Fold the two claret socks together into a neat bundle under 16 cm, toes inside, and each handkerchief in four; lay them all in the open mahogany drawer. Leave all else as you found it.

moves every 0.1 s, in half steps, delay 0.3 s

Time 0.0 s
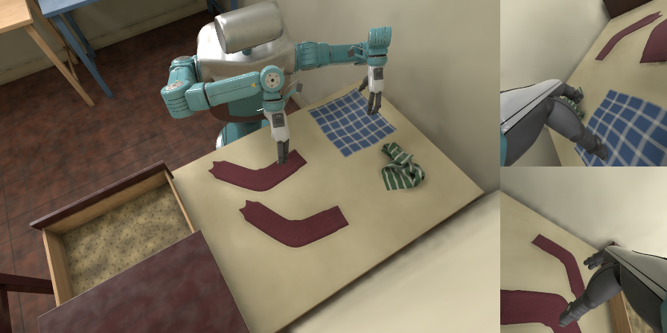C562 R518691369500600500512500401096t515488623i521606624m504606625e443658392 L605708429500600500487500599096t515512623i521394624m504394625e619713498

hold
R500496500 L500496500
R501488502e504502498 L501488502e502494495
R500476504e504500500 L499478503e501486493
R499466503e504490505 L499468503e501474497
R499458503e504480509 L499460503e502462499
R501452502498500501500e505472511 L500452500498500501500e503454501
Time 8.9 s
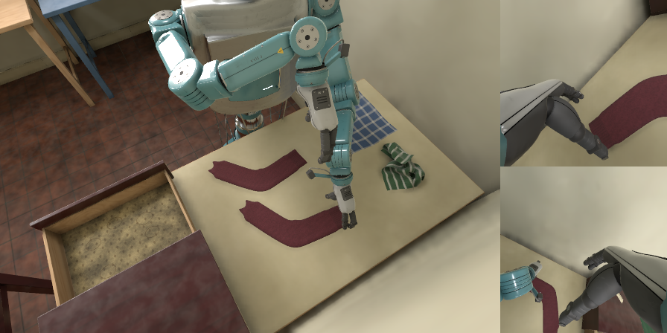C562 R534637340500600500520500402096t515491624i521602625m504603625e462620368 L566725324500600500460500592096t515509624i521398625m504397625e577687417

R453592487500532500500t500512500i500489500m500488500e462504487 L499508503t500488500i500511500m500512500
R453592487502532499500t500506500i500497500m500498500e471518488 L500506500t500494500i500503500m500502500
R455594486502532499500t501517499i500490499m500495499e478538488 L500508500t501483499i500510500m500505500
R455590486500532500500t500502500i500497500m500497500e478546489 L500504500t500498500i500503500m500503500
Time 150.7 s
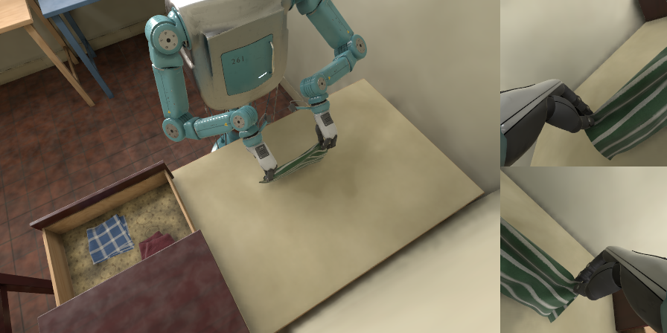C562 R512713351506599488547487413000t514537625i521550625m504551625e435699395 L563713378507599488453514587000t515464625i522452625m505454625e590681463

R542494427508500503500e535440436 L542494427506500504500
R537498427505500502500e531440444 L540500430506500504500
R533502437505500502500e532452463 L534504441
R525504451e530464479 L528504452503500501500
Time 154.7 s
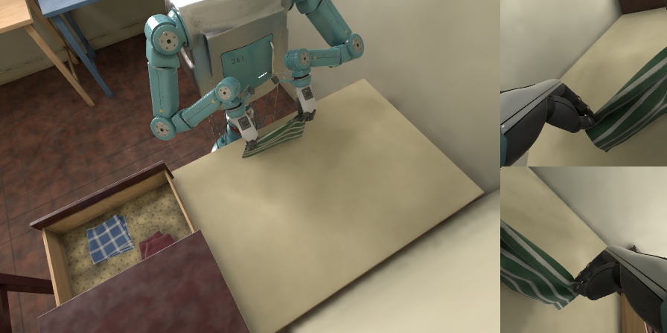C562 R493716386499600502547502412000t514537625i521550625m504551626e417702402 L544716413499600503452497588000t515464625i522452625m505454625e590687476

R539542430509500505500 L539542432509500507500
R540538428508500503500 L540538428509500505500
R540536428508498503500 L540538428506500504500e496490463
R540538428508500503500 L540538428506500504500
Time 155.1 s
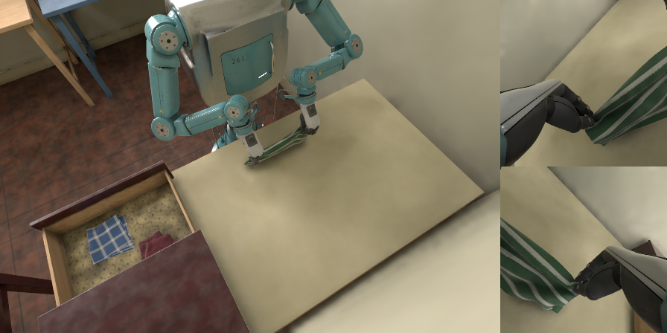C562 R499727375494599510547512412000t514537625i521550625m504551626e421701399 L550727403494599512453487587000t515463625i522452625m505454625e589686473

R539542430505500502500 L539542430506500504500
R537544433505500502500 L537544433503500503500
R535544436505500502500 L535544438503500503500
R532542441503500501500 L531542444503500503500
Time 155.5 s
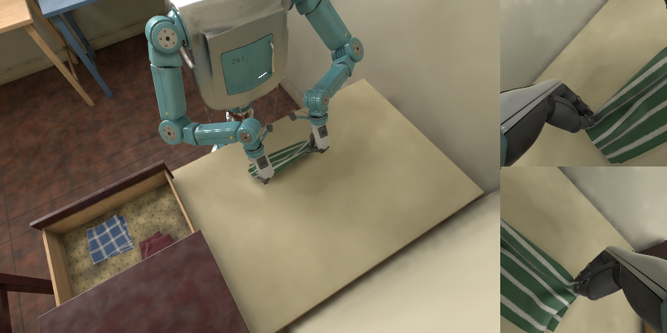C562 R507736360491598516547519413000t514537625i521550625m504551626e431698393 L558736387491598517453480586000t515463625i522452625m505454625e587685465

R524532458 L524532458
R515520472500500500500 L515522474500500500500
R508510488 L508510488
R503502497500500500500
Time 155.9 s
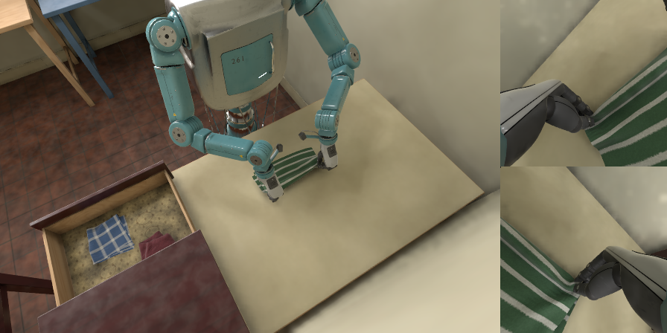C562 R514745347489598519546522414000t514537625i521550625m504551626e440695389 L564745375489597520454477585000t515463625i522451625m505454625e582684456

hold
L500500500
hold
hold
hold
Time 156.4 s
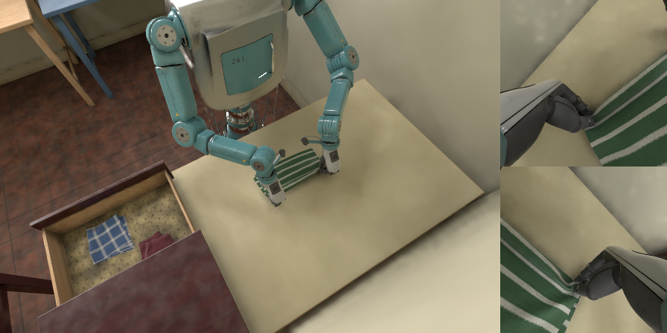C562 R514746346489597520546522414000t514537625i521550625m504551626e442695389 L565746374489597520454477586000t515463625i522451625m505454625e581684455

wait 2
Rt502516495i499491497m501496498 Lt501484494i498509496m499502498
Rt501504498i500503500m500506499 L502500499t500496497i499496500m499491500
R501500497t501490500i501516501m500513500 L503500497499500498500t500510500i500483502m499482501
R501496493497500499500t501486500i501517500m500516500 L506498493497500497500t500515500i500481501m500478502
R505490485491500495500t501485500i500519499m500516500 L510492487491500495500t500516501i499482500m500483501
R504482477484500492500t500492500i500511499m500509500 L519482484484500492500t500508500i499490499
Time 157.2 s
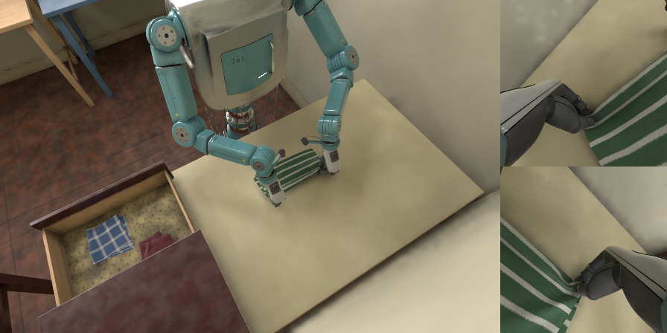C562 R514746346489598520546522414009t515533624i521557627m504559625e442695389 L565746374490598520453478586010t515466624i522442626m504442625e581684455

R498466473480500489500 L525466488480500489500
R489450474479498487500 L526450496480500489500i500499500e531488524
R476438484483496490500 L524436512484504492500
R464432497489492494500e446492485 L520432528489510494500
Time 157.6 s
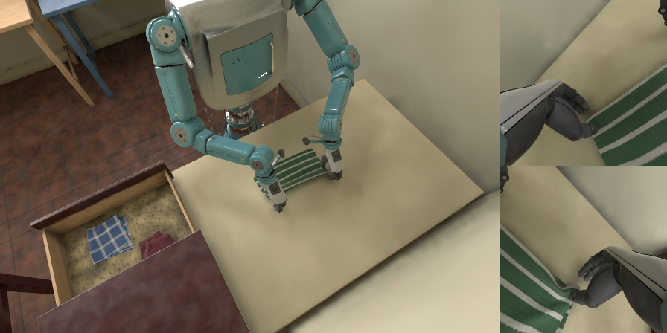C562 R515740341496600508547509412033t515522624i521571625m504571625e439695388 L570740370496600508452491587034t515478624i521428626m504429626e583684457

R460438512495482498500 L514438540495518498500
R457448522497474499500 L506448547497526499500
R457458526500468500500 L501458549500530500500
R457462528500466500500 L498464553500534500500
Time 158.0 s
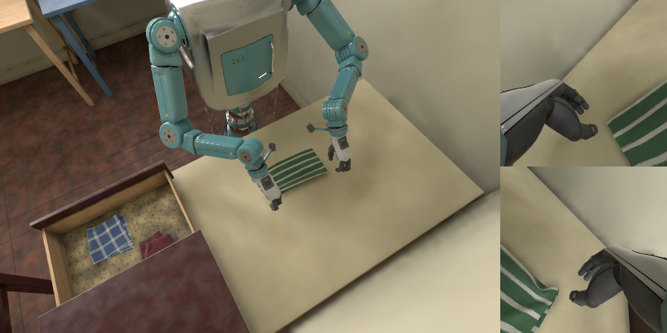C562 R507727341500600500556500417034t515522624i521571625m504571625e428694386 L574727376500600500461500592034t515478624i521429626m504429626e592680465

R460466529500466500500 L496466549501534502500
R464470528500468500500 L497470546501532502500
R472478520503476501500 L496478534500524500500
R481488512503486501500 L498486522502514499500
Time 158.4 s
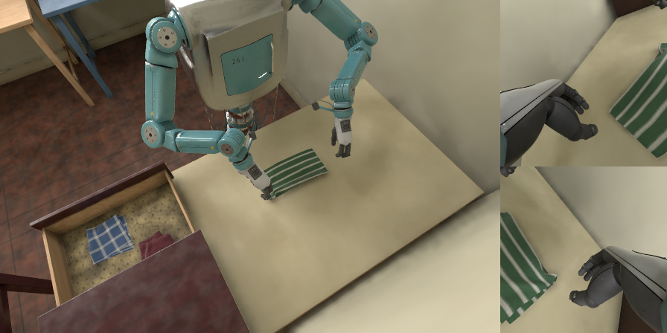C562 R500720346500600499572499431034t515522624i521571625m504571625e414690384 L574720386500600500481500598034t515478624i521429626m504429626e601674476

R491494504 L500494511503506501500
R498498501500498500500 L501498502501502502500
hold
hold
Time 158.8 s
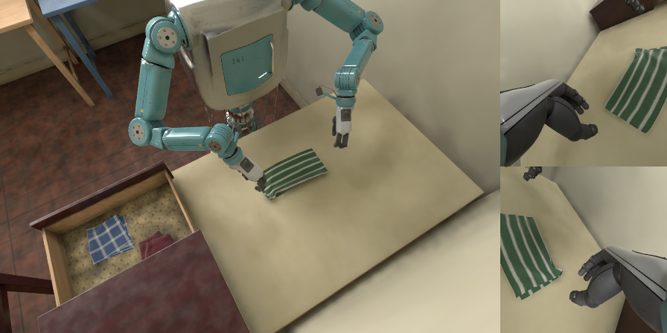C562 R495716349500600500580500440034t515522624i521571625m504571625e408687384 L573716391500600500494500600034t515478624i521429626m504429626e604670481

R507502501500496500500t500498500i500502500m500503500 L495502498500504500500t500502500i500498500m500498500
R514504503500490500500t500493500i500507500m500507500 L486504497500510500500t500507500i500493500m500493500
R527508508500480500500 L474508493500520500500
R538510513500472500500 L462510492500530500500
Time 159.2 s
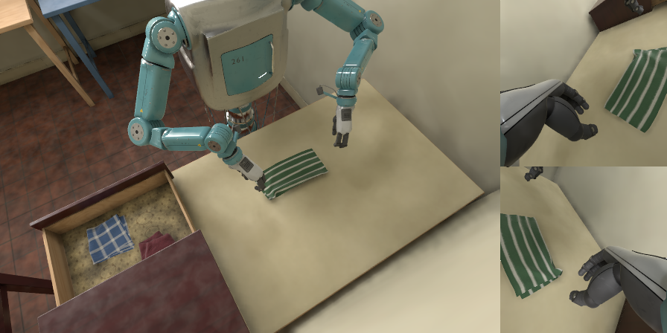C562 R496716349500600500581500442034t515522624i521572626m504572625e409687384 L573716391500600500495500600035t515478624i521428626m504428626e604670481

R545510514500468500500 L455512490500534500500
R549512515500466500500 L452512489500536500500
R549512515500464500500 L451512490500536500500e495498472
R549512515500464500500 L452512489500536500500
